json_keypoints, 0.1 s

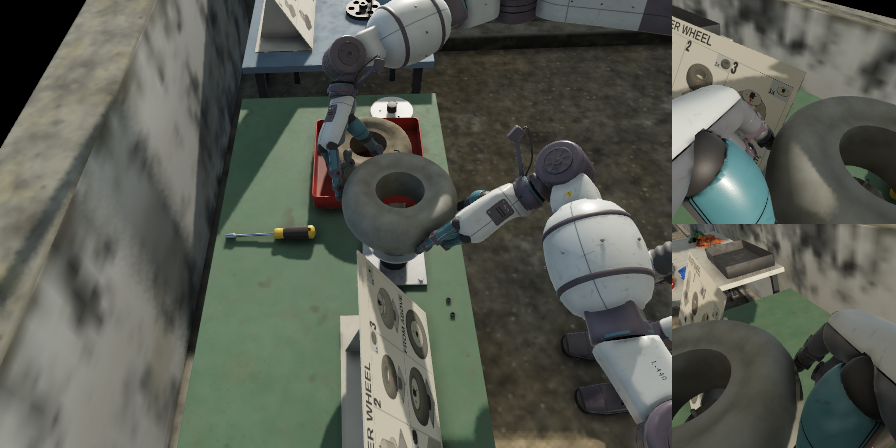R 843 -61 229, -46 42 -78, 67 74 0, 84, tips 17 -13 151, 22 129 153, 8 55 93. L 683 78 227, 49 -38 -79, -61 -79 0, 83, tips 15 13 150, 22 -127 154, 9 -54 93. Base. Camera 836 691 1043, 6 -60 -80, -100 -3 -4
{"right": {"points": [898.5, -110.6, 322.9, 808.5, -99.2, 228.6, 878.4, -21.8, 228.9], "thumb": [17.2, -12.7, 150.8], "index": [21.6, 129.3, 152.6], "middle": [8.5, 54.6, 92.9]}, "left": {"points": [623.9, 122.8, 321.0, 651.5, 36.8, 226.7, 714.2, 118.8, 226.7], "thumb": [15.1, 13.2, 150.0], "index": [21.6, -126.9, 153.6], "middle": [8.7, -54.0, 93.3]}, "base": [0.0, 0.0, 0.000]}

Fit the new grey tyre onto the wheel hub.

{"right": {"points": [891.2, -98.7, 320.4, 805.2, -83.8, 226.6, 863.1, -15.6, 227.1], "thumb": [24.2, -5.7, 152.8], "index": [31.1, 109.5, 157.9], "middle": [8.5, 54.6, 92.6]}, "left": {"points": [629.7, 118.2, 320.2, 661.6, 36.9, 226.9, 716.2, 106.1, 226.8], "thumb": [30.0, 7.0, 152.0], "index": [29.6, -110.5, 158.1], "middle": [8.8, -54.0, 93.6]}, "base": [0.0, -0.1, 0.000]}
